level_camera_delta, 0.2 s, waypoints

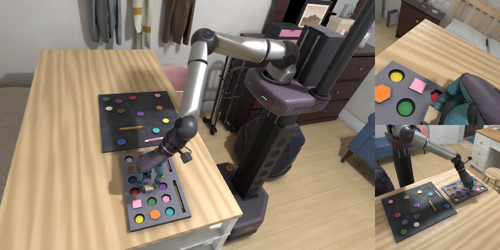R -40 660 448, 1 98 -21, -95 -5 -30, 14, tips 15 25 124, 15 64 126, 7 44 65, -10 42 58, -22 41 52. Base. Camera 1591, 9 64 76, 99 -14 0

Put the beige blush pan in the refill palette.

R501501503500500500486t501508498i501492498m500500500r500500500l500500500 B500500500
